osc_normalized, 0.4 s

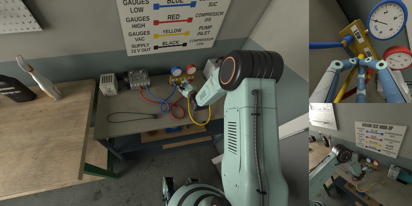R 654 39 58, 92 19 -34, 34 -81 47, 4, tips 0 -11 146, 5 2 143, -11 9 146. Base. Camera 42 213 668, 58 3 -82, 6 -100 0

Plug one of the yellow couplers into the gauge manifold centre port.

[0.031, 0.009, -0.004, 0.000, 0.000, 0.000, 1.00, 0.000, 0.000, 0.000, 0.000, 0.000, 0.000, 0.000, 0.000, 0.000, 0.000, 0.000, 0.000]
